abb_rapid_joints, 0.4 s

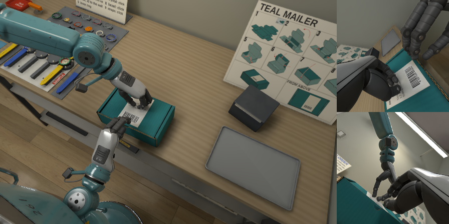R joints -3 13 -59 111 -95 -57 89, 387 -20 103, 87 4 -49, 49 1 87, 17, tips 15 31 124, 21 63 125, 4 63 125. L joints 91 22 -109 88 97 -32 -22, 482 -8 83, 7 0 -100, -16 99 -1, 7, tips 17 -38 122, 21 -58 123, 5 -62 124. Torso joints 359. Base. Camera 184 -244 652, 48 20 -86, 43 -90 4
T_ROB_R: MoveAbsJ [-2.7,13.2,-58.7,110.6,-95.4,-57.2,89.5], vmax, fine, tool0;
T_ROB_R: g_MoveTo 17.4;
T_ROB_R: Set_thumb [15.2,30.9,124.2];
T_ROB_R: Set_index [21.2,63.1,125.2];
T_ROB_R: Set_middle [3.8,63.4,125.3];
T_ROB_L: MoveAbsJ [90.7,21.6,-109.2,87.5,96.7,-31.9,-21.5], vmax, fine, tool0;
T_ROB_L: g_MoveTo 7.4;
T_ROB_L: Set_thumb [16.7,-37.6,121.9];
T_ROB_L: Set_index [21.0,-58.3,123.3];
T_ROB_L: Set_middle [4.7,-61.8,124.1];
Set_torso [359.4];
Set_base [0.0,0.0,0.0];

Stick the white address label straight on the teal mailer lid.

T_ROB_R: MoveAbsJ [-7.4,33.1,-49.1,131.1,-73.0,-51.4,80.5], vmax, fine, tool0;
T_ROB_R: g_MoveTo 59.3;
T_ROB_R: Set_thumb [14.9,10.0,124.2];
T_ROB_R: Set_index [21.2,83.7,125.2];
T_ROB_R: Set_middle [3.7,83.4,125.3];
T_ROB_L: MoveAbsJ [94.2,23.2,-110.8,95.0,92.4,-31.8,-14.3], vmax, fine, tool0;
T_ROB_L: g_MoveTo 31.2;
T_ROB_L: Set_thumb [15.1,-24.5,124.1];
T_ROB_L: Set_index [20.9,-69.9,125.5];
T_ROB_L: Set_middle [4.1,-69.1,125.2];
Set_base [0.1,-0.1,0.0];
